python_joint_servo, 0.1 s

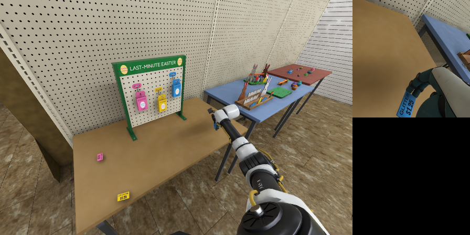R joints 26 51 66 31 -60 30, 490 -675 868, 6 2 -100, 71 -70 3, 44, tips 15 16 124, 24 75 126, 7 75 125, -10 40 63, -21 39 57. Torso joints 324. Base. Head -34 34. Camera 91 -56 1438, 66 -46 -60, -56 -83 3
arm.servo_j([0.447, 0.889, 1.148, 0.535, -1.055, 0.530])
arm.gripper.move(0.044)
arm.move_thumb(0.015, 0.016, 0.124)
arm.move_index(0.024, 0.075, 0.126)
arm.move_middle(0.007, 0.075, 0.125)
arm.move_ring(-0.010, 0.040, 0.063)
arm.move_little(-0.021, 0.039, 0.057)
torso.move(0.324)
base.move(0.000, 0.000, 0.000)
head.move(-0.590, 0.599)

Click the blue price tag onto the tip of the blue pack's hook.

arm.servo_j([0.342, 0.969, 1.332, 0.602, -1.010, 0.818])
arm.gripper.move(0.029)
arm.move_thumb(0.016, 0.028, 0.122)
arm.move_index(0.024, 0.069, 0.124)
arm.move_middle(0.006, 0.068, 0.124)
arm.move_ring(-0.010, 0.040, 0.061)
arm.move_little(-0.020, 0.039, 0.055)
